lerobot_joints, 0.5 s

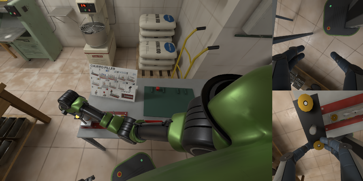R joints -39 29 80 7 -73 168, 551 171 1020, -3 -4 -100, -64 -77 5, 23, tips 0 -20 144, 12 14 145, -12 25 147. L joints -5 -51 133 0 -106 0, 139 217 892, 27 -2 -96, -96 7 -27, 70, tips 0 44 145, 12 -43 147, -12 -43 147. Torso joints 736. Base. Head -28 54. Camera 97 -34 1731, 51 -27 -81, -47 -88 0
{"right_j1.pos": -38.8, "right_j2.pos": 29.2, "right_j3.pos": 80.1, "right_j4.pos": 7.2, "right_j5.pos": -72.6, "right_j6.pos": 168.4, "right_grip.pos": 18, "right_thumb_x.pos": 0.0, "right_thumb_y.pos": -20.3, "right_thumb_z.pos": 143.8, "right_index_x.pos": 11.5, "right_index_y.pos": 14.5, "right_index_z.pos": 144.6, "right_middle_x.pos": -11.5, "right_middle_y.pos": 24.9, "right_middle_z.pos": 146.6, "left_j1.pos": -4.5, "left_j2.pos": -51.2, "left_j3.pos": 132.9, "left_j4.pos": 0.1, "left_j5.pos": -105.9, "left_j6.pos": 0.2, "left_grip.pos": 55, "left_thumb_x.pos": 0.0, "left_thumb_y.pos": 43.9, "left_thumb_z.pos": 145.3, "left_index_x.pos": 11.5, "left_index_y.pos": -42.9, "left_index_z.pos": 146.5, "left_middle_x.pos": -11.5, "left_middle_y.pos": -42.9, "left_middle_z.pos": 146.5, "t1.pos": 735.6, "forward.pos": 0.0, "left.pos": 0.0, "turn_left.pos": 0.0, "pan.pos": -27.9, "tilt.pos": 54.4}

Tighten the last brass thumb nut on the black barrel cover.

{"right_j1.pos": -35.6, "right_j2.pos": 33.1, "right_j3.pos": 73.6, "right_j4.pos": 30.4, "right_j5.pos": -84.6, "right_j6.pos": 126.9, "right_grip.pos": 17, "right_thumb_x.pos": 0.0, "right_thumb_y.pos": -20.4, "right_thumb_z.pos": 142.8, "right_index_x.pos": 11.5, "right_index_y.pos": 10.0, "right_index_z.pos": 142.2, "right_middle_x.pos": -11.5, "right_middle_y.pos": 24.3, "right_middle_z.pos": 146.5, "left_j1.pos": -4.3, "left_j2.pos": -51.1, "left_j3.pos": 132.9, "left_j4.pos": 0.0, "left_j5.pos": -105.9, "left_j6.pos": 0.0, "left_grip.pos": 56, "left_thumb_x.pos": 0.0, "left_thumb_y.pos": 43.7, "left_thumb_z.pos": 145.3, "left_index_x.pos": 11.5, "left_index_y.pos": -43.3, "left_index_z.pos": 146.5, "left_middle_x.pos": -11.5, "left_middle_y.pos": -43.3, "left_middle_z.pos": 146.5, "t1.pos": 735.5, "forward.pos": 0.1, "left.pos": -0.1, "turn_left.pos": 0.0, "pan.pos": -27.9, "tilt.pos": 54.4}
